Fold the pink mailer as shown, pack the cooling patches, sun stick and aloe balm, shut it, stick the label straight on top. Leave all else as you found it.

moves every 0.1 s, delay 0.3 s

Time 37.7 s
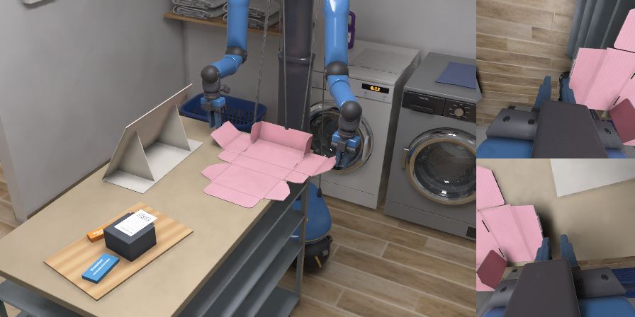C532 R474781772507599489415512551021e496732853 L596785699493600497414495551019e598724780

R509497495497500497500 L492495505
R506498497 L495498503500501502500
R501501499500499500500 L498501501
R492509505503499501500 L508508496502500499500
R482515511506500503500 L518514490502500497500
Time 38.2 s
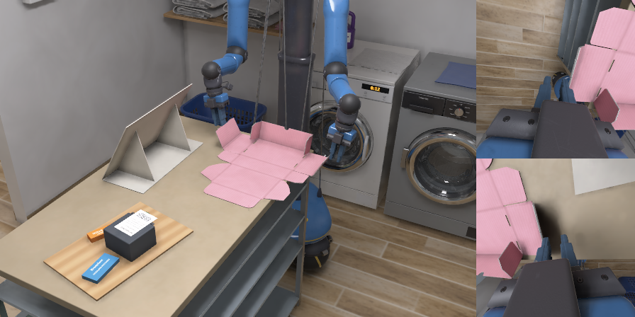C532 R480777769515597481416522549021e497732855 L590780702485599498415489552020e598726783

R479513513507501507500 L522509487501500496500
R480508512507501509500 L521500487500500495500
R488503508505500506500 L514496491
hold
hold
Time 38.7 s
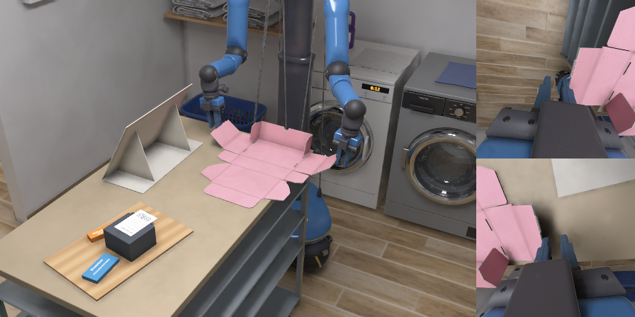C532 R473783773507599489414512550022e496732854 L598784698489599500415491552020e600724779

hold
R500486499 L500491500
R502475495500500500494 L500482499500500500497
R513483480 L492479496500500499500
R525496464500500500491 L482481493499500498500
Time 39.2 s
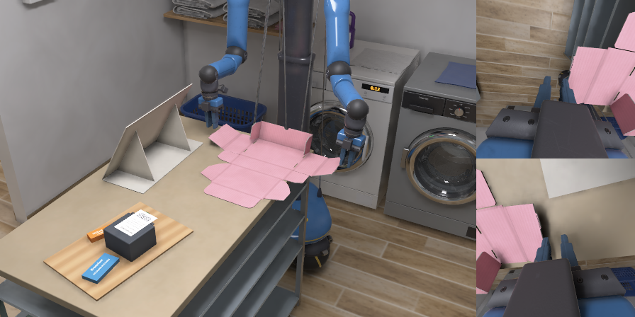C532 R471782774504600492414508551022e496732853 L600782697491600499415493552020e600723777

R530503457500500499500 L474489491499499498495
R531506456500500498490 L469498491499499498492
R530507456 L467504490499500497500
R531507456 L468508491499500497500
R531507456499500499500 L470513492499500498500
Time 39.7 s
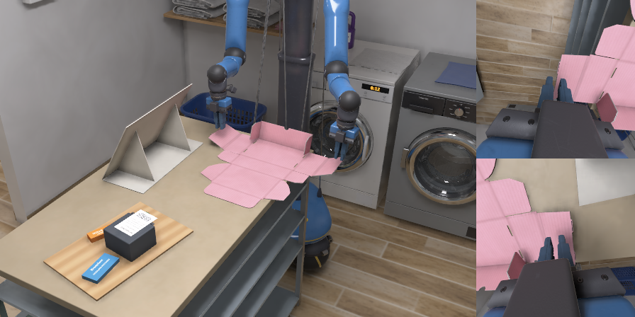C532 R482777758504600492414508551008e495730842 L591774694494600498414496551008e597722775

R531506456499500498497 L471517492499500498492
R531506457 L473519492499500498500
R530507458499500499495 L475520492499500498500
R525506464 L479517494
R518503474499500499500 L484512496499500499500
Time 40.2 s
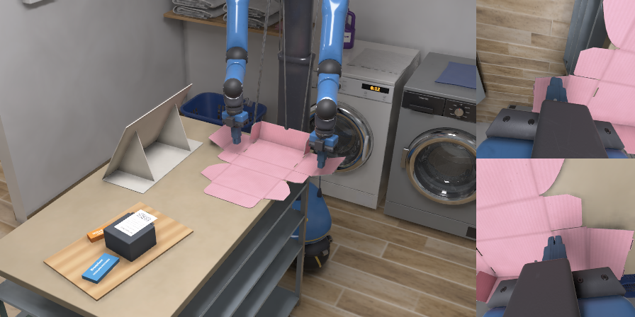C532 R499781734506600492414509551001e497723821 L574781689499600496414501551000e590718770

R510501487 L492506499
hold
hold
hold
L500500500
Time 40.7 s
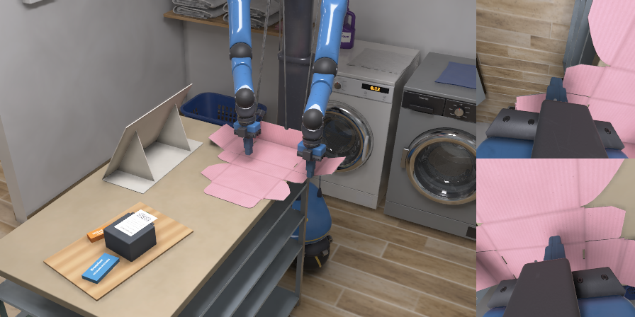C532 R509784720507599492414510550000e501712804 L566788686502600495414504551000e584714765

hold
R499501499
R499501499
hold
hold
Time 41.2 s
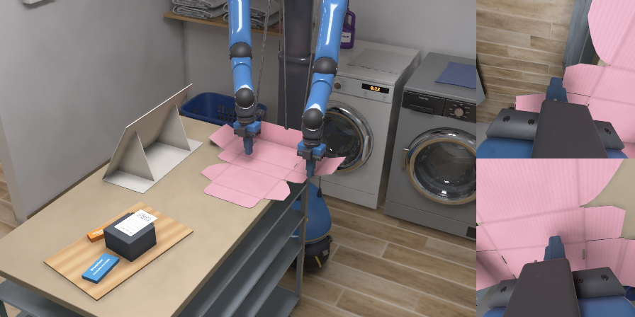C532 R509784720507599491414511550000e501713804 L566788686501600495414504551000e584714765

R500507500494500499500 L500505501496500501500
R500515500488500499500 L500509502493500501500
R500515502490500500500 L500508502
R501511501494500500500 L499506501
R501512500497500500500 L499508501
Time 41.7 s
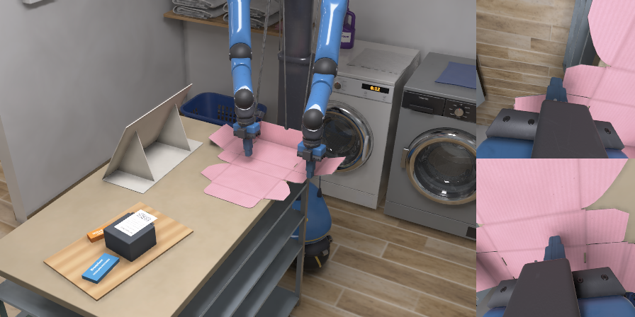C532 R509786720508599486414514550000e501714805 L566790686501600492414505551000e585715766

R500514500498500500500 L498511501501500500500
R500511500498500500500 L495507502
R500509501 L493502504
R499509501499500501500 L494501504
L494502503
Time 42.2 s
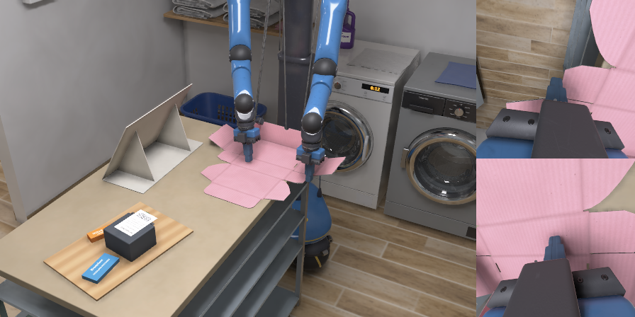C532 R509792720508597476414519548000e501718811 L565794687500599490414506551000e585716768

L494498502
L494492502
L493488503503500504500
L491485504505501508500
L489482505506502512500
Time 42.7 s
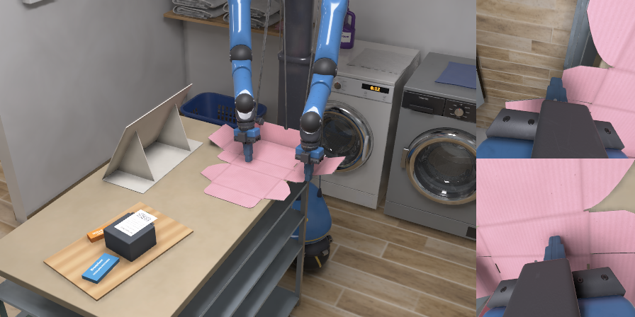C532 R509792720507597475414519548000e501718812 L565793688501599489414507550000e584717769

L486481507506502514500
L482482509506501512500
L480485511505501511500
L477490512504502509500
L476495513504501507500
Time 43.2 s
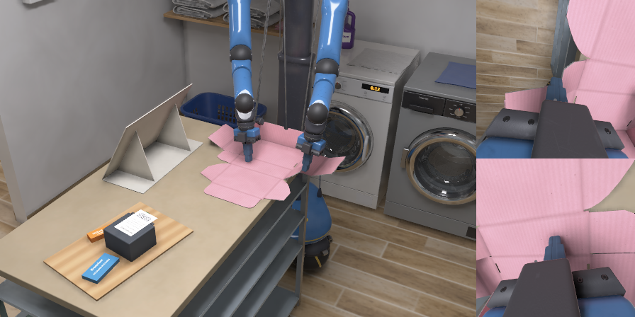C532 R509792720507596475414519548000e501718812 L561784690486599496415490552000e587718769

L475500513504501505500
L475505513502501503500
L476510513501500503500
L479514512500500503500
L483517509501500500500
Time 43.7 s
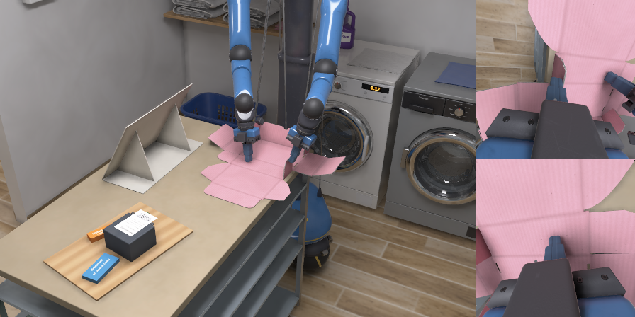C532 R509792720508596475414519548000e501718812 L548779698471596503419474552000e586719772

L486519507503500497500
L490519504503500495500
L493517501502500494500
L496514500500499492500
R500508501501500500500 L498512499498499490500
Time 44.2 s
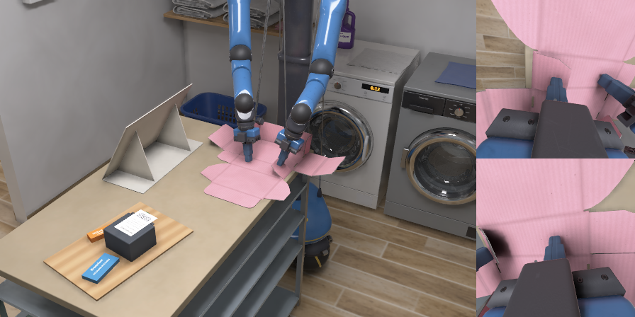C532 R509792720508596475414519548000e501718812 L538787704472596506418473551000e582720774

R499499501 L499510499499500493500
R496490503503500500500 L500512499
R482486509505500501500 L500512499
R468488515507501503500
R462494520509501505500
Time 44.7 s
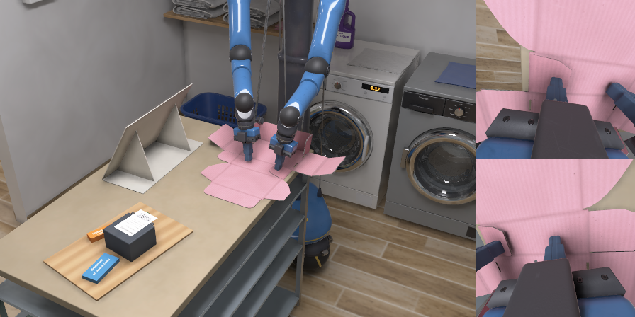C532 R509791721508597476414519548000e501718812 L537791704485599505415485551000e577717772

R460498521509500505500
R459500521509500505500
R460503521510501504500
R466510517508500503500
R474517512507500502500
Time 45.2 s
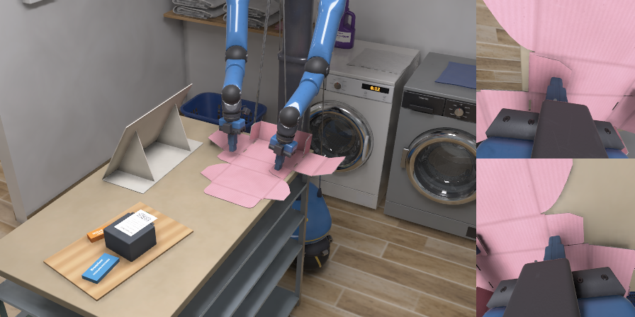C532 R490786731501599489414506550000e496721816 L537791704485599506415484551000e577717771

R486519505505500501500
R497515498503500500500
R505509495
R507504493
R505502495
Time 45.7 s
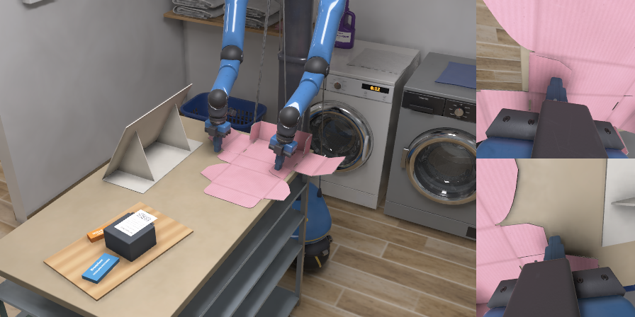C532 R477792739497600501414497551000e492720816 L537791704485599506415484551000e577717771

R503501496
R502497496
R503492496
R504487495497500496500
R506484494494500493500
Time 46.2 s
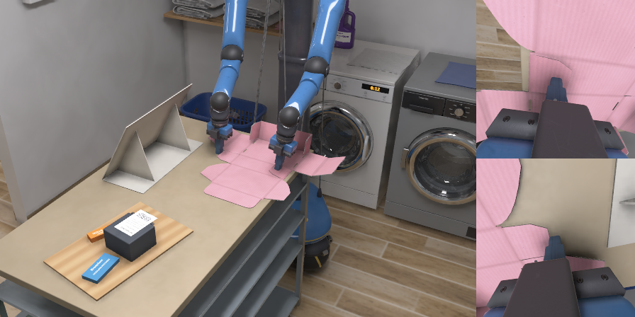C532 R479793738496600502414496551000e492719814 L537791704486599506415485551000e577717771

R508483493492500491500
R511482491490499491500
R515483488490499492500
R518486487491499493500
R522492485493499494500
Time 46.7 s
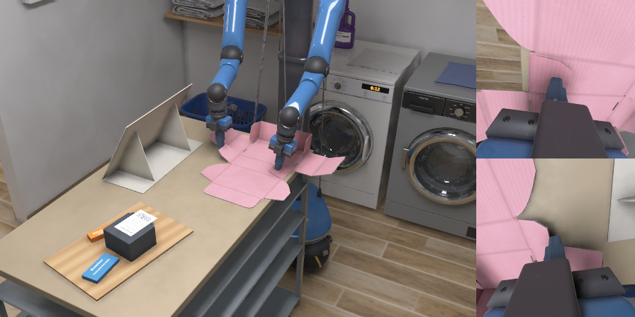C532 R481784737506600492414509550000e492722818 L537791704485599506415485551000e577717771

R524497483494500495500
R524501482495500496500
R523505483495499498500
R522510484495499499500
R519513486495500499500
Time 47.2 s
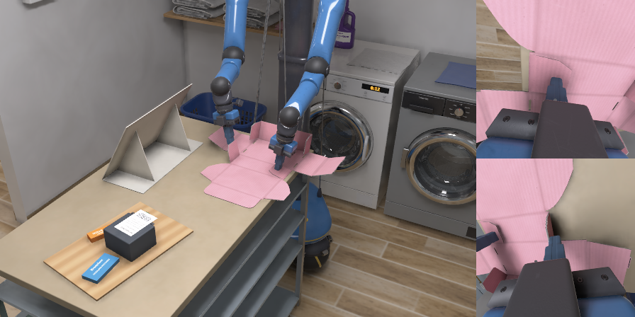C532 R492778730517596478415526547000e493724822 L537791704485599506415484551000e577717771

R511510490
hold
R500502497
hold
hold
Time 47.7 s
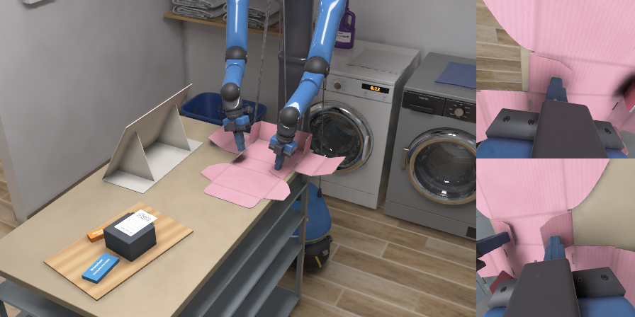C532 R502782725518594471416530544000e496723821 L537791704485599506415484551000e577717771

hold
R499502497
R499503496
hold
R500502496
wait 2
R499501497
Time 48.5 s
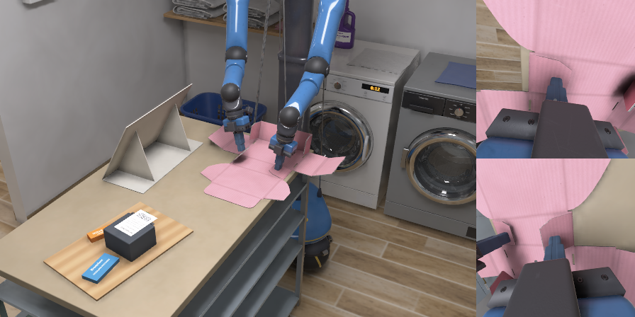C532 R502783724518594471416530544000e496723820 L537791704485599506415484551000e577717771

R502505496
R507514493502500499500
R510520492503500499500 L500506499499500503500
R507519493504500501500 L502494498499500507500
R504515495505501503500 L507482495497500509500
